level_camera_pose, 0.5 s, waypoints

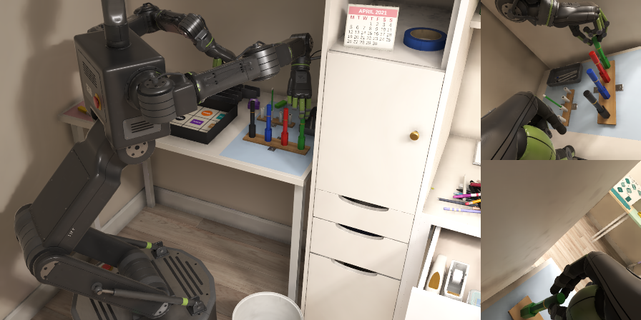R 200 866 1593, 0 100 0, -5 0 -100, 10, tips 15 34 124, 24 58 125, 6 59 125, -10 40 66, -21 39 59. L -51 813 1720, 0 100 0, -98 0 -17, 8, tips 15 -30 125, 16 -63 126, 6 -43 74, -10 -40 66, -22 -39 59. Base. Camera 1006, 0 55 84, 100 0 0
R550716648500600500495500400010t500500500i500500500m500500500r500500500l500500500 L487703680500600500402500483008t500500500i500500500m500500500r500500500l500500500 B500500500

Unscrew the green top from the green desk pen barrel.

R550716648500600500583500445000t501517494i498491497m499493497r500500495l501500495 Lm500500499
